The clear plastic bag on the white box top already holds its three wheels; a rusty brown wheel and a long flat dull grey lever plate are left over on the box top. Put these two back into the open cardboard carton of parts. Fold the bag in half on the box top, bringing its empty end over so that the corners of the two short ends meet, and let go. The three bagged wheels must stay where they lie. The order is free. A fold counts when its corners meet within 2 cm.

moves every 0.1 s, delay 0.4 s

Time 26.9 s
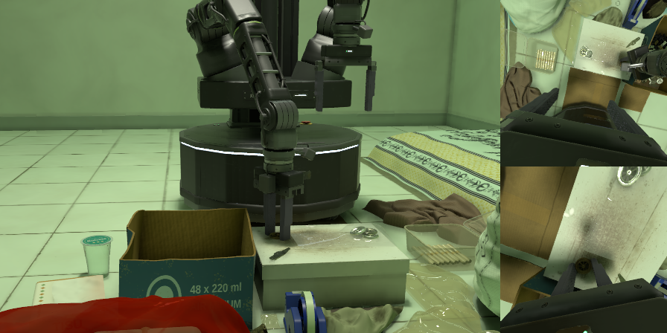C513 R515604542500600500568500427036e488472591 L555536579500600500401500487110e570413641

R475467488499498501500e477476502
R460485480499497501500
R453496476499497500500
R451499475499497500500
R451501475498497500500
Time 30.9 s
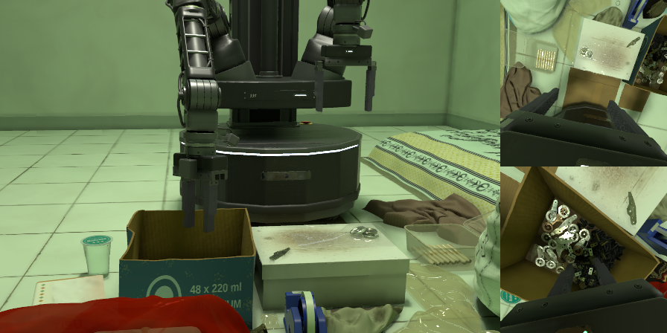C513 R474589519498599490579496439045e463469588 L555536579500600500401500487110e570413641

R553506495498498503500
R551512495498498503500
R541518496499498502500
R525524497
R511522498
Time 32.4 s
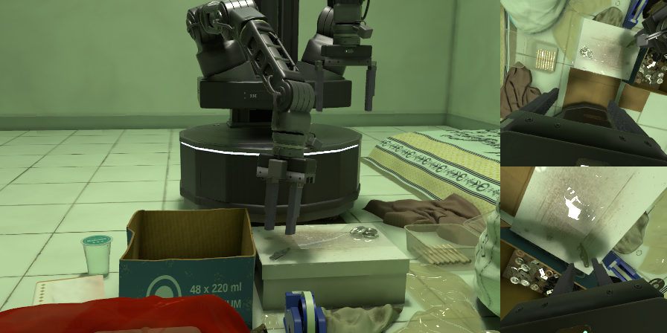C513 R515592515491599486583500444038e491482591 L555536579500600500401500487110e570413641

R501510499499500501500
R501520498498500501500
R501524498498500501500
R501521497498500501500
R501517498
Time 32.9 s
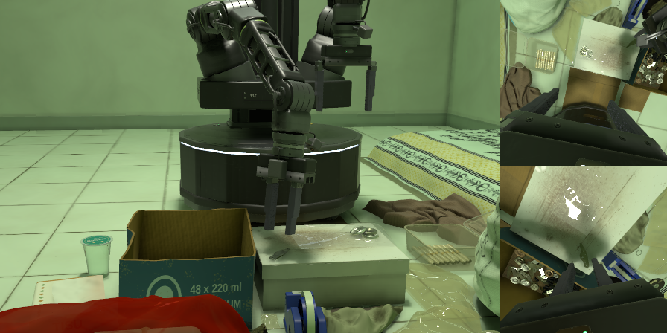C513 R515592515490598486583500444038e491482591 L555536579500600500401500487110e570413641

R500512499499500501500
R500506500
hold
hold
R500503501500500500462
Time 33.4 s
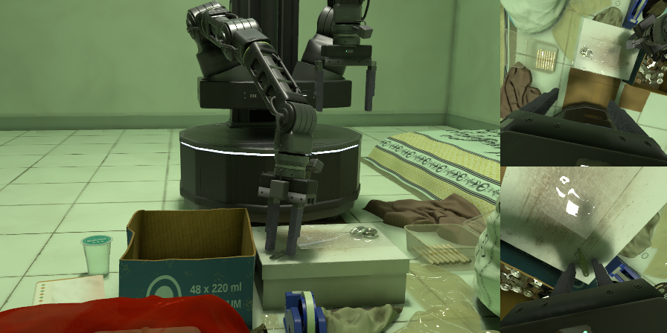C513 R515603514489598483583500444038e493495593 L555536579500600500401500487110e570413641

hold
hold
hold
hold
hold
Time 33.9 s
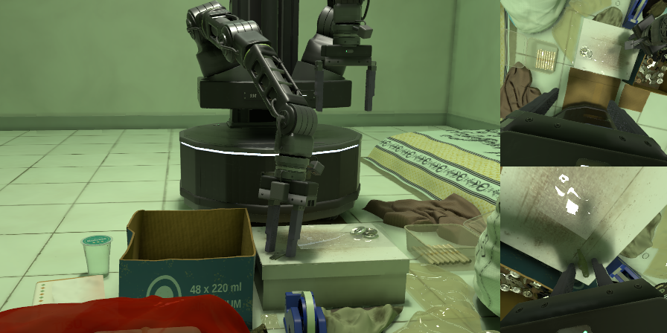C513 R515603514488598482583500444038e494496594 L555536579500600500401500487110e570413641

hold
hold
hold
hold
R500490500500501500500
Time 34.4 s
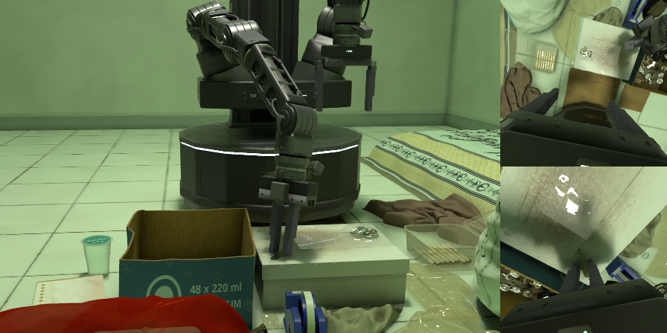C513 R515603514488598482583500444019e494496594 L555536579500600500401500487110e570413641

R499475500500502500500
R497460500500504500500
R492456503501506500500
R476467507501509500500
R461483511501513500500
R452495513501515500500
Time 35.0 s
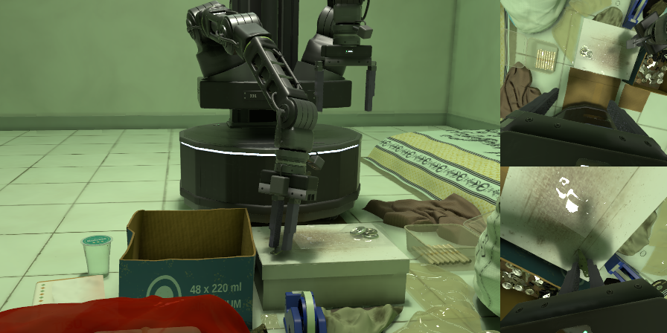C513 R515598514488598482582499443019e494489592 L555536579500600500401500487110e570413641

R451503513501515500500
R456516512500514501500e481497496
R465528510500513501500e487513494
R478540506500511500500
R490548502500508500500
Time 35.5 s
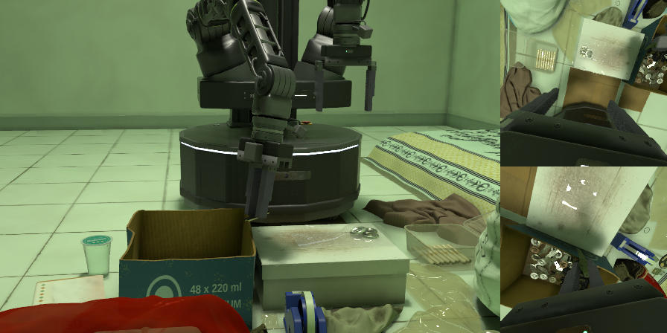C513 R500584518486598485570499428019e487467591 L555536579500600500401500487110e570413641

R496551501500507500500
R498549501499506500500
R499539500499504500500
R500528499499502500500
R500520499
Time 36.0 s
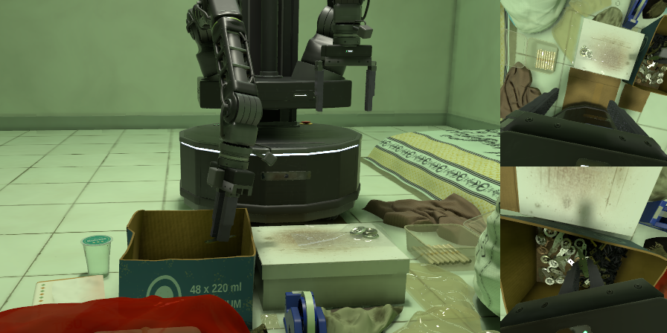C513 R483601522482598490552500414019e481476589 L555536579500600500401500487110e570413641

R500516500
R500508500
hold
R500500500
hold
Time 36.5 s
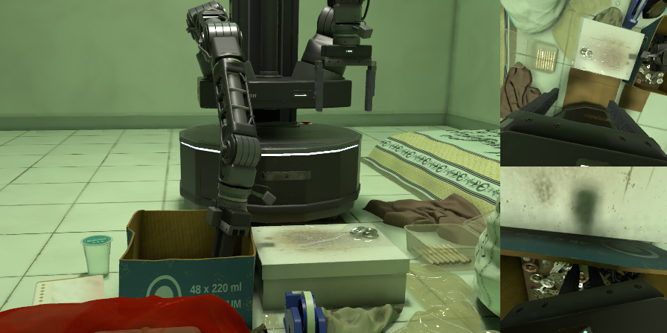C513 R483620522482598491546500411019e482498591 L555536579500600500401500487110e570413641

hold
hold
hold
hold
hold
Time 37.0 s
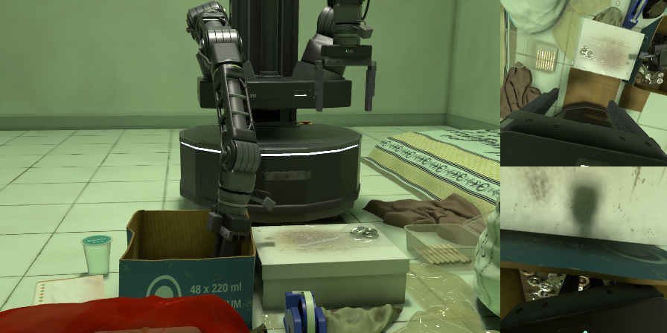C513 R483622522482598490546499411019e481500591 L555536579500600500401500487110e570413641

hold
hold
hold
hold
hold
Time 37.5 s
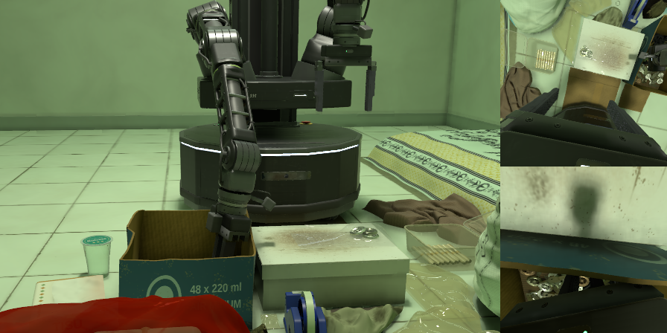C513 R483622522482598490546500411019e481500591 L555536579500600500401500487110e570413641

hold
hold
hold
hold
hold
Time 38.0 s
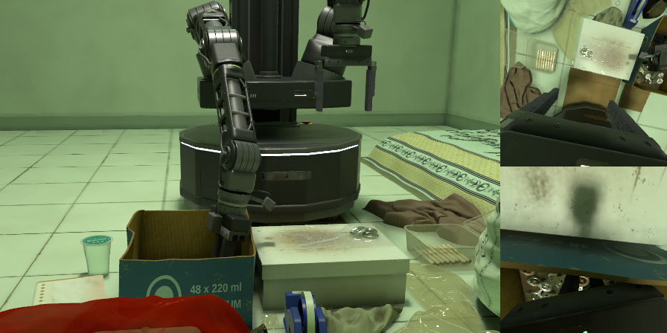C513 R483622522482598490546500411019e481500591 L555536579500600500401500487110e570413641

hold
hold
hold
hold
hold
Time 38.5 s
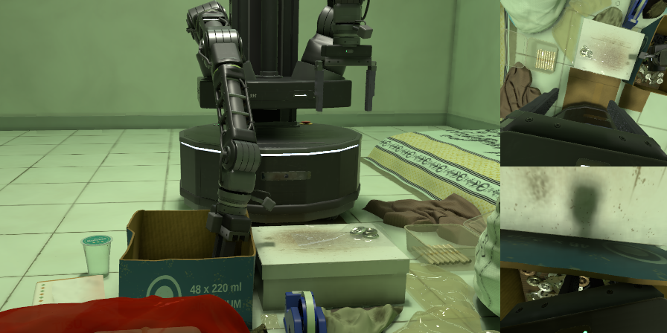C513 R483622522482598490546500411019e481500591 L555536579500600500401500487110e570413641

hold
hold
hold
hold
hold
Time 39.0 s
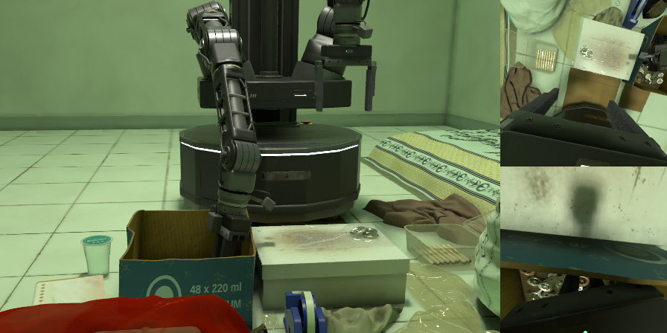C513 R483622522482598490546500411019e481500591 L555536579500600500401500487110e570413641

hold
hold
hold
hold
hold
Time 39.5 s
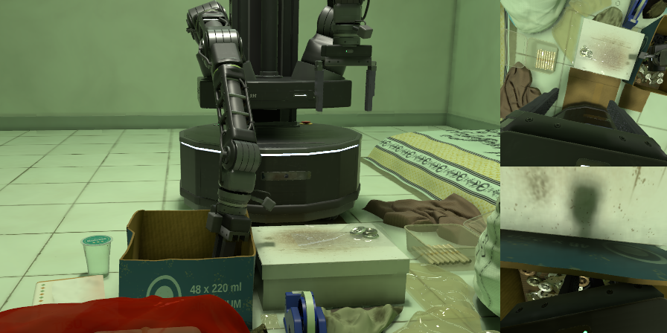C513 R483622522482598490546500411019e481500591 L555536579500600500401500487110e570413641

hold
hold
hold
hold
hold
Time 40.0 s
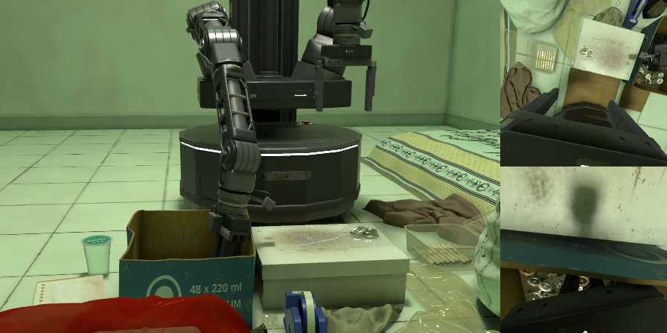C513 R483622522482598490546500411019e481500591 L555536579500600500401500487110e570413641

hold
hold
hold
hold
hold
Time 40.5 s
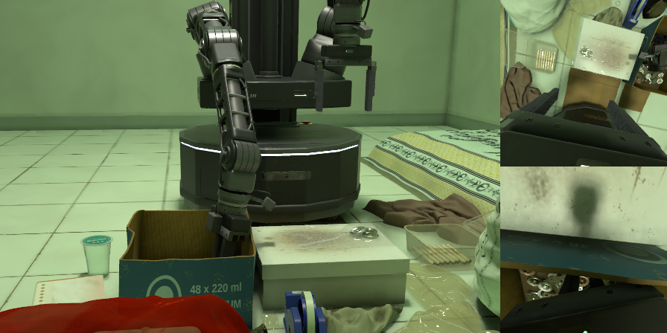C513 R483622522482598490546500411019e481500591 L555536579500600500401500487110e570413641

R500500500500501501510 L500508493497506502460
R500498500500501500509 L500515486494512505460
R501486500501501498500 L500518484493515506460
R502471500501501497500 L499517484493515506500
R503457500502502495500 L499518484493515506500
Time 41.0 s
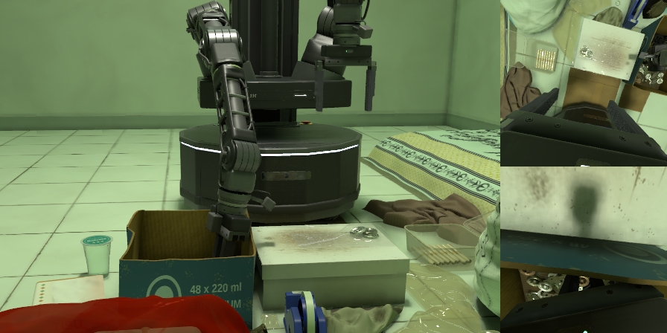C513 R483622522482598490546500411019e481500591 L555536579500600500401500487110e570413641

R504449501503503493500 L499518484492515506500
R503445502503504493500 L499517484492515506460
R504446502502504493518 L499517484493515506460
R510454503503503493500 L499518484493515506500
R516464505503504492500 L499518485493516506500
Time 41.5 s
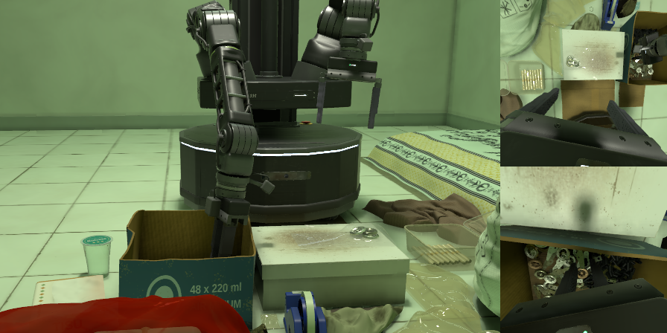C513 R483611523486599492543499410028e480487589 L555546571489599490401491514109e576418635

R520477508504505489500 L499517485492516506500
R524487509505507485500 L499517484492515506500
R528496510506508484500 L499517485493515506500
R532500511505508483500 L499517486493515506500
R534502512505507483500e478510499 L499518486492515506500
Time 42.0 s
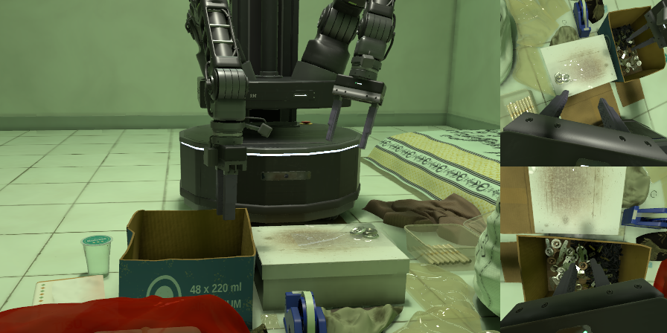C513 R488585524499600496537497407036e473463590 L554555562474595482411484544064e588427628

R533503511505507483500 L499518486492515506500
R532506511505508484500 L499517486493515506500
R529508510504507485500 L499517487493515506500
R522513508503504490500 L499517488492515506500
R515517505 L499518489492515506500
